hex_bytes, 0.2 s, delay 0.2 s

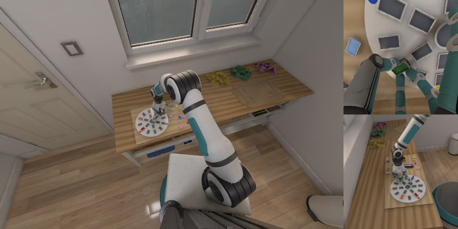R -96 848 563, 0 100 0, -73 0 68, 20, tips 0 -18 146, 105 -34 135, 10 14 146, -12 14 146, -108 -35 133. Camera 886, 0 84 54, 100 0 0

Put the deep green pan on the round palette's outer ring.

800800800800800800DB68007F280180080080080F80D7FB7FA80C800800800800
